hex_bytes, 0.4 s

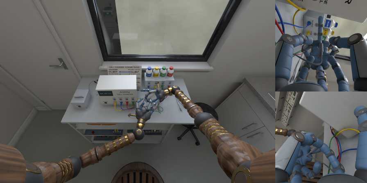R 65 784 569, -96 12 -24, 15 98 -12, 0, tips 0 -7 163, 116 0 177, 0 8 163, -123 0 175. L 71 780 532, 23 4 97, -82 -53 22, 68, tips 0 44 179, 44 0 179, 0 -44 179, -44 0 179. Base. Head 0 50. Camera 1746, 0 77 64, 100 0 0

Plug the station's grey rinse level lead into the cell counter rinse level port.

7FB7FE7FF800800800FFF8008008008008008008008008008008008007FE7FC815800800800A6F800800800800800800800800800800800800800800800800800
